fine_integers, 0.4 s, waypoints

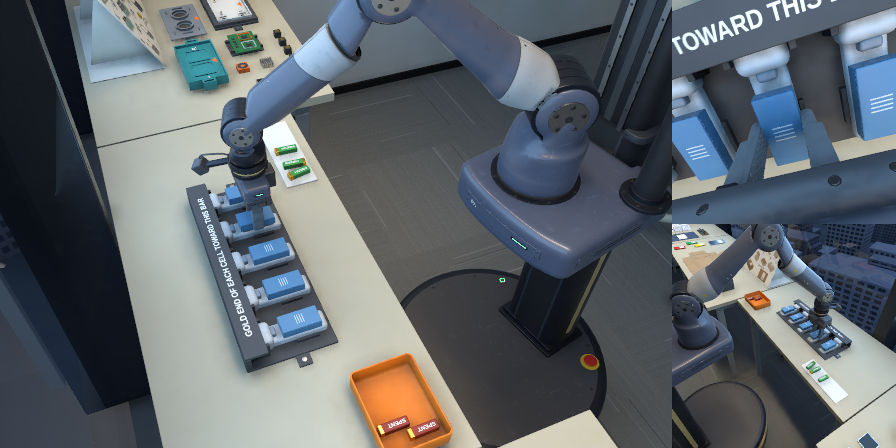R 515 -272 45, -1 0 -100, -20 -98 0, 34. Base. Camera 863 532 933, -38 -57 -73, -83 55 0
51454,-27221,4479,-31245,3226,98,3404,0,0,0

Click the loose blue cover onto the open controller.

51348,-27121,2902,-31248,3226,87,2404,9,12,0
